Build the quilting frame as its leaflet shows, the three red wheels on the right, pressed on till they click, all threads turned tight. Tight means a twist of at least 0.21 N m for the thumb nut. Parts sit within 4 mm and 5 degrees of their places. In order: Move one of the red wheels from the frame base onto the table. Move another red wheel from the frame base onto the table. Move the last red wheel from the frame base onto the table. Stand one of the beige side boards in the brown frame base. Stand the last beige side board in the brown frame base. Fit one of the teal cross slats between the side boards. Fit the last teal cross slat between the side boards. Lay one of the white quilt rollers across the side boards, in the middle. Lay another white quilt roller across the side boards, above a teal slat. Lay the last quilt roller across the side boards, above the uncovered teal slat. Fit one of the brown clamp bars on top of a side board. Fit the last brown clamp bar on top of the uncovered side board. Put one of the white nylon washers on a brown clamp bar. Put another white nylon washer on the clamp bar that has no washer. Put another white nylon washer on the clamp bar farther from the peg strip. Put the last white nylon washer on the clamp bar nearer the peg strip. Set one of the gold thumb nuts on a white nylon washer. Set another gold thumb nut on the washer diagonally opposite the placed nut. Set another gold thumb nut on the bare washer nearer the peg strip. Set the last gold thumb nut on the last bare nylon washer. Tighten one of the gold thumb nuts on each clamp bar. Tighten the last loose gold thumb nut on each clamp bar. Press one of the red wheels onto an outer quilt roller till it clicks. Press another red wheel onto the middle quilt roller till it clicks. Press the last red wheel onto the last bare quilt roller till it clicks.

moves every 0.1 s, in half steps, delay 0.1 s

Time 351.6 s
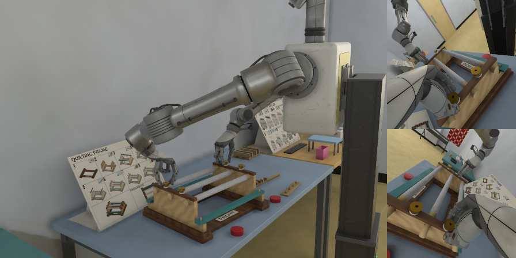C513 R535640685500600501426501433031t515527634i526574635m506574635r489544570e626544713 L467640617500600499416499446031t515473634i525426635m507426636r489457571e476561530

R499492492497404499500 L502498495503406501500
R499494492497402499500 L504498494503404501500e518540419
R498496494499400498500 L505498496503402501500e539574432
R498496494499398498500 L506500498505400502500
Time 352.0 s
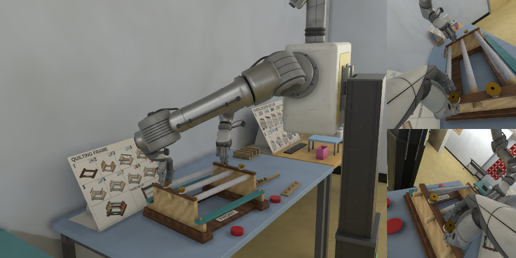C513 R535640684499600500483500401031t515527634i525574635m506574635r489544571e613547712 L467639617500600498467498406031t515473634i525426635m507426636r489457571e476563513

R500496496500396496500e399514477 L504498500503398503500
R500498496501394497500 L504498500503396503500
R499498498501392497500 L504498498502392504500
R501498497501392497500e424502473 L504500498500392504500
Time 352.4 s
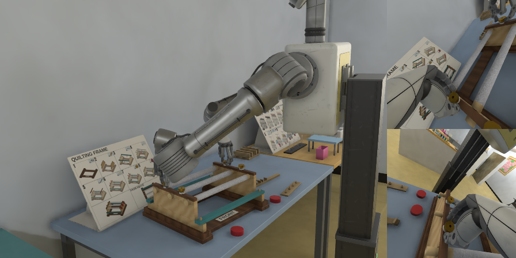C513 R535640684499600499554500416031t515527634i525574635m506574635r489544571e596550708 L467639617501600499539499408031t515473634i525426635m507426636r489457571e489584506

R501498497504392498500 L504498500500392504500
R501498497504392498500 L504498500499394503500
R500498496502404499500 L504498498497406503500
R500496496502422499500 L504498498497424503500
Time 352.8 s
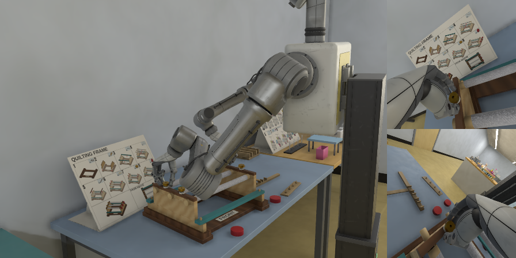C513 R535640684499600499595501468031t515527634i525574635m506574635r489544571e584550704 L467639617501600501588499452031t515473634i525426635m507426636r489457571e506601519

R500498496502450499500 L504498500497450503500
R500498496502478499500
Re488496496
R501496497502500499500 L500498496498500501500
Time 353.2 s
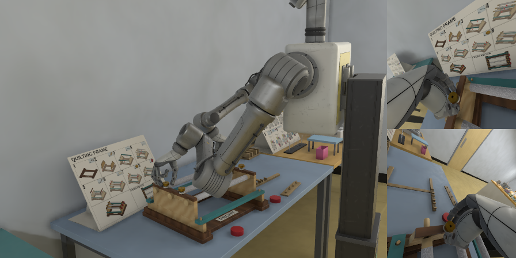C513 R535640684500600499599500515031t515527634i525574635m506574635r489544571e582550703 L468639617501600501600499498031t515473634i525426635m507426636r489457571e513604530

hold
R501498497
hold
L502498499
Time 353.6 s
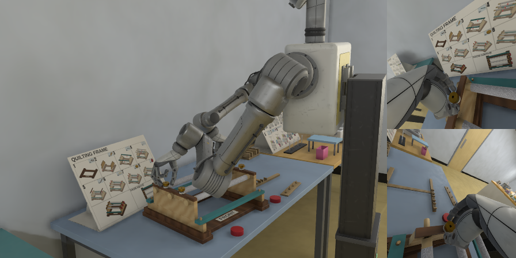C513 R534639684500600500599500515031t515527634i525574635m506574635r489544571e581549703 L468639617500600500600500498031t515473634i525426635m507426636r489457571e513604531

L500500500
hold
hold
Rt500499500 Lt500499500m500501500
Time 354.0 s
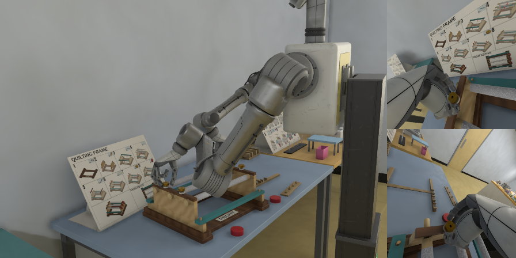C513 R534640684500600500599500515031t515527634i525574635m506574635r489544571e581549703 L467640617500600500600500498031t515473634i525426635m507426636r489457571e513604531

Rt500502500i500497500m500497500 Lt501496500i500503500m500504500
Rt500503500i500495500m500496500 Lt501495500i500504500m500506500
Rm500496500 Lt501495500i500504500m500506500
R501498497500502500500t500503500i500495500m500496500 L501498497501502502500t501496500i500504500m500506500
Ri500495500m500496500 Lt500501500i500504500m500501499
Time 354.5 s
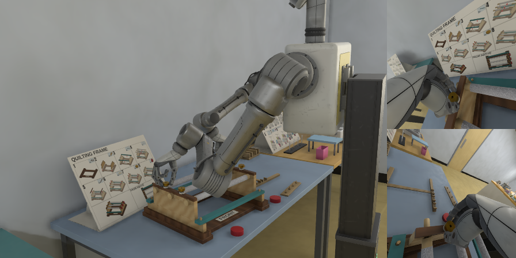C513 R534640684500600500599500515024t515530634i525569635m506570635r489544571e581549703 L468640617500600500600500498023t515469635i525430635m507431636r489457571e513604531

R501498497500502500500t500498500i501500500m500496500 L503498497500502500500i500505500
R501498497500504500500t500502500i500498500m500499500 L503498497500504500500t501495499i500501500m500504499
R501498497500508500500t500507499i499497499m500498499r500500498 L501498497500508500500t501490498i500503499m500507498r500500498e488492492
R501498497501526502500t501508498i499496498r500500497 L501500497500526500500t501487497i499505498m500508498r500500497e478488474
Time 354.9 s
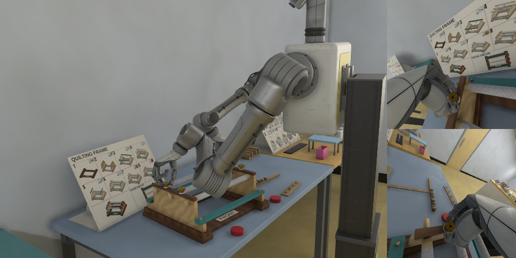C513 R535640684500600500599500513023t515530634i526568636m506569636r489543571e581549703 L468639617499600500600501495022t515469634i526431636m507432636r489457571e513604530

R501498497501548502500t500505499i499497499r500500497 L501498497502548499500t501491498i499504499m500506498r500500497
R501498497500576500500t500506499i500496499m500497499r500500497 L501498497502576499500t501490498i499503499r500500497
R501496497499596498500t500507498m500496498r500500497 L501498497502596499500t501489497i499504498r500500497e437458416
R501498497500604500500t500508498r500500497 L500498496502604499500t501488497m500506498r500500497
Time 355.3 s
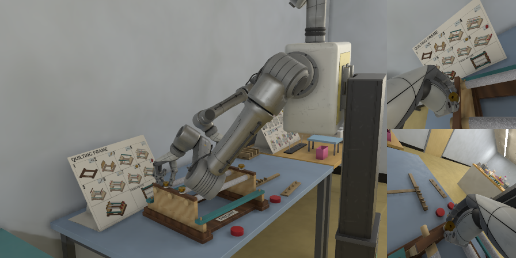C513 R535640684500600500596500472021t515531634i526567635m507569635r489544567e583550703 L468640617499600499590500456020t515468634i525432635m507433636r489457567e507601521

R501498497500606500500t500509498i499496499m500495498r500501497 L501498497502606499500t501488496i500505498m500507497r500499497
R501496497500606500500t500509498r500501497e558498519 L501498497501608497500t501488497r500499497
R502498499498606501500t500510497i499494498m500494498r500501497 L501496497503606497500t501488497i499505499r500499497
R502496499499602503500t500510497 L501496497503602497500t501488497
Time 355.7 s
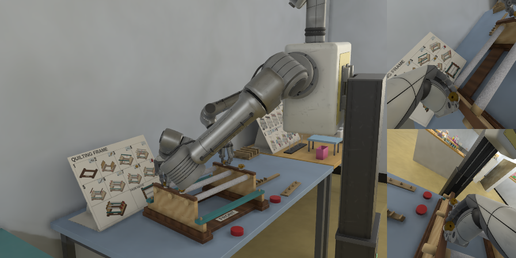C513 R535640684501600501550500413020t515532634i526567635m507569635r489545563e594551707 L468640617499600499534499406020t516468634i526432635m507433636r489456563e491587507

R502496499499598503500t500510498r500501498e579486519 L501498497503598497500t501488497r500499498
R502496499499596503500t500510498m499493498 L498498496501596497500t500488497
R500496500499598503500t500510498r500502499 L498496496501596497500t500488497r500498499
R501498502501594502500t500510498 L502496499501594497500t500488497
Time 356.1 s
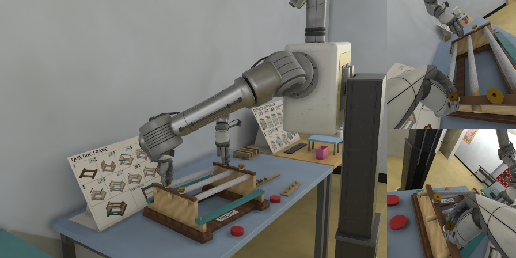C513 R535640684501600500489500401020t515532634i526567635m507569635r489546561e610548711 L467640617499600500472499404020t516468634i525432635m507433635r489455561e476564511

R501498502501592502500t500510498 L503496501501592497500t500488497
R501498502502588504500t500510498 L502496499499590498500t500488497
R501498497502584504500t500510497e562514494 L502496499499586498500t500488497
R500498496502578504500t500510497e581568475 L503496501497582499500t500488497
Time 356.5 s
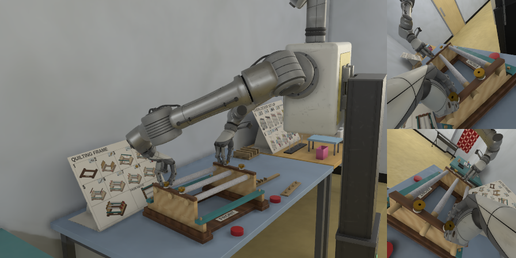C513 R535640684502600500425502434020t515532634i527567635m506568635r489547560e624544713 L467640617499600501415500447020t516468634i525431635m507433636r489453560e475561527

R500498496502582504500t500510497m500494498 L504496500497586499500t500488497
R500498496502596504500t500511497e582636436 L504496500498596501500t500488497
R500498496502604504500t500511497 L504498500498604501500t500488497
R502498499503608503500t500511497i499496499m500495498 L504496498498606501500t500488497
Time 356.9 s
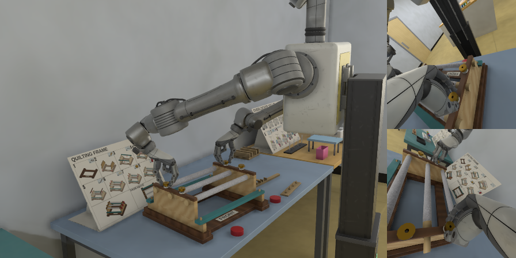C513 R534640684502600499402502482020t515531634i526566635m506568635r489547560e641562705 L467640617500600501400500500020t516468634i525431635m507433636r489453560e480559549

R501498497505608502500t500511497 L503496497498606501500t500489497e555486601
R498498496504608500500t500511497 L501498497499608503500t500488497
R498498496504598500500t500511497 L501498497499598503500t500488497
R500498496504578498500t500512497 L503496497499578503500t500488497m500508497
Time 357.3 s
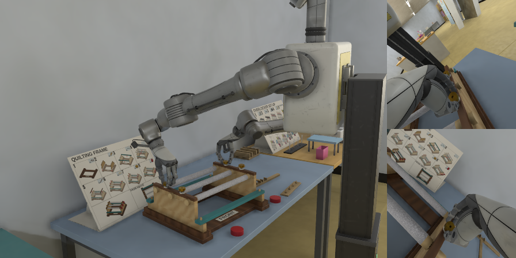C513 R535640684500600498422501563020t515531634i526566635m507568635r489547560e644589687 L467640617501600501434500575020t516468634i525431635m507433636r489453560e488556566

R500498496504552498500t500512497 L503498497497552503500t500488497
R500498496504524498500t500511497 L503498497498526501500t500488497
Rt500511497 L504496498t500488497i500505499
R501498497t500511497 Lt500488497
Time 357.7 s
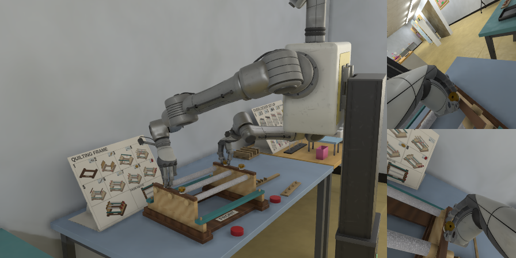C513 R535640684500600499445500584020t515531634i526566635m507568635r489547560e637601676 L468640617501600500461500592020t516468634i525431635m507433636r489453560e489556568

Rt500511497 Lt500488497m499508497
Rt500511497 Lt500488497
Rt500511497 Lt500488497i499504499
R498498496t500511497 L502496495t499492498i499502499m500506497
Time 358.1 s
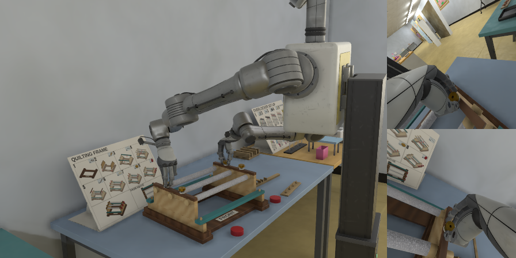C513 R535640684500600500445500584020t515531634i526566635m507568635r489547560e636601676 L468640617501600500461500592020t516468634i526432635m506433636r489453560e489556568

Rt500511497 L502496495t499492498
Rt500511497 Lt499492498
Rt500511497 Lt499491498m500506498
Rt500511497 Lt499491498
Rt500509498i499497499m500496498 Lt499493498m500504498
Rt500503500i500499500m500499500 Lt500498499i500501500m500502499
Rt500499500i500501500m500501500 L502498495500498500500t500501500i500499500m500500499
Lm500499500
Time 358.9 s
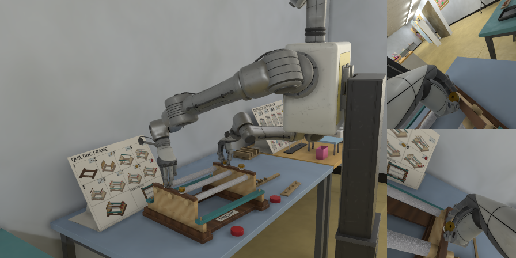C513 R534640684500600500445500584021t515530634i526566635m507568635r489547560e636601676 L468640617501600500461500592022t515469634i526431635m507432636r489453560e489556568

R501500497500494500500i500501500m500501500 L502498495501494502500i500499500
R501498497500474500500t500499500i500501500m500501500e516476528 L501498497500476500500t500501500i500498500m500499500
R501498497500452500500t500497500i500503500m500503500 L501498497500452500500t500503500i500496500m500497500
R502498499500426500500t499496500i500504500m500503500 L503498497500426500500t499504500m500496500e502500504
